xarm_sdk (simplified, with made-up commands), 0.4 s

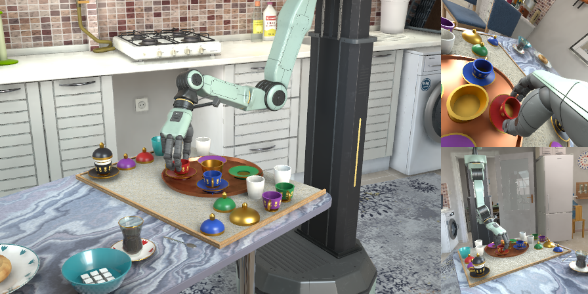R 632 98 62, 1 0 -100, 80 60 1, 57, tips 19 18 149, 31 93 150, 8 93 150, -13 52 68. Base. Camera 1379 1518 671, -50 -80 -33, -85 53 0
arm.set_servo_cartesian([632.5, 97.8, 61.8, 179.4, 0.1, 126.5])
arm.set_gripper_position(418)
arm.move_thumb(19.4, 17.5, 148.6)
arm.move_index(31.2, 93.4, 149.9)
arm.move_middle(8.3, 93.2, 150.1)
arm.move_ring(-13.5, 51.6, 68.4)
base.move(0.0, 0.0, 0.0)

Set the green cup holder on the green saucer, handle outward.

arm.set_servo_cartesian([632.3, 97.8, 71.0, 179.4, 0.1, 126.5])
arm.set_gripper_position(422)
arm.move_thumb(19.5, 17.4, 148.6)
arm.move_index(31.2, 93.2, 149.9)
arm.move_middle(8.3, 93.6, 150.0)
arm.move_ring(-13.5, 49.2, 78.3)
base.move(0.1, 0.0, 0.0)
